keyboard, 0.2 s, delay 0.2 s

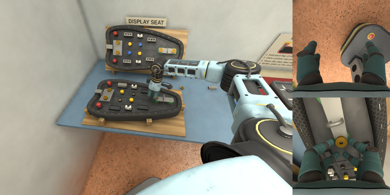R 45 550 476, -7 100 3, -36 0 -93, 31, tips 18 -24 130, 19 23 131, -19 11 128, -19 -12 128. L -285 968 -220, 0 100 0, 54 0 84, 112, tips 19 66 131, 19 -66 131, -19 -66 131, -19 66 131. Base. Head -29 50. Camera 1453, 0 77 64, 100 0 0

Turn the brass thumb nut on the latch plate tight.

R> d3 f1 s6 q21 x4 thumb 0 3 0 index 0 -4 0 middle 0 -5 0 ring 0 5 1
